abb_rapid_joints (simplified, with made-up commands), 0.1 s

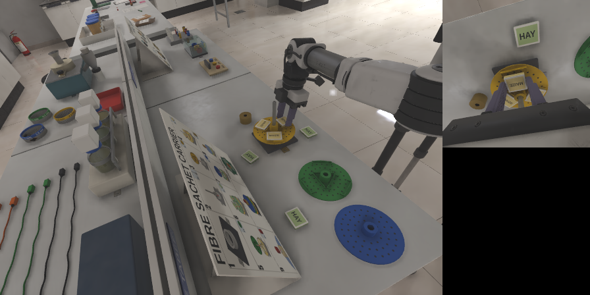R joints -20 100 94 121 94 83 78, 597 -272 70, 18 -1 -98, -1 100 -1, 41. Torso joints 596. Base. Camera 955 234 563, -16 -70 -70, -92 37 -16
MoveAbsJ [-19.8,100.3,93.7,120.9,93.5,83.3,78.0], v10, fine, tool0;
g_MoveTo 40.8;
Set_torso [595.9];
Set_base [0.0,0.0,0.0];

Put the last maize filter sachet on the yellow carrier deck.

MoveAbsJ [-19.6,99.7,94.9,121.0,94.7,82.7,77.1], v60, fine, tool0;
g_MoveTo 39.3;
Set_base [0.0,-0.1,0.0];
